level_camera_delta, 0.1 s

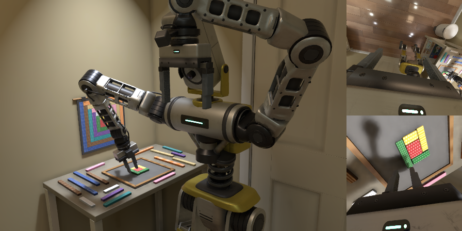R -216 577 1383, 24 96 17, 79 -30 54, 30. L 23 118 660, 0 100 0, -72 0 69, 110. Base. Camera 628, -1 22 97, 100 3 0

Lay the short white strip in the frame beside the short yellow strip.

R481499468498537505500 L500500500500500500500 B500500500
